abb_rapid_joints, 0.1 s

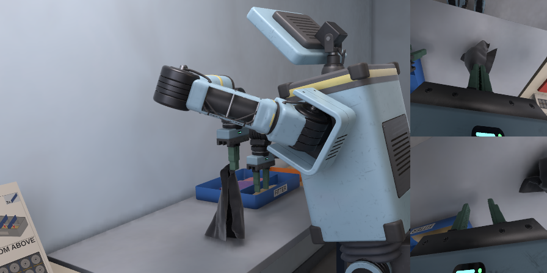R joints 98 27 -96 121 -98 85 -80, 337 -69 122, 0 1 -100, 10 100 1, 42. L joints 131 44 -105 136 -73 79 -94, 298 160 250, 1 -1 -100, 1 100 -1, 2. Torso joints 497. Base. Camera -451 1272 534, 60 -78 -14, -79 -60 -5
T_ROB_R: MoveAbsJ [97.6,27.3,-96.1,120.9,-98.1,84.8,-80.2], vmax, fine, tool0;
T_ROB_R: g_MoveTo 42.0;
T_ROB_L: MoveAbsJ [130.8,44.2,-105.4,135.8,-72.7,78.9,-93.5], vmax, fine, tool0;
T_ROB_L: g_MoveTo 2.4;
Set_torso [497.4];
Set_base [0.0,0.0,0.0];

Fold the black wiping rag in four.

T_ROB_R: MoveAbsJ [97.7,28.0,-96.0,122.0,-98.0,85.0,-79.9], vmax, fine, tool0;
T_ROB_L: MoveAbsJ [131.4,41.7,-103.6,135.7,-70.6,78.8,-91.2], vmax, fine, tool0;
T_ROB_L: g_MoveTo 0.0;
Set_base [0.0,-0.1,0.0];
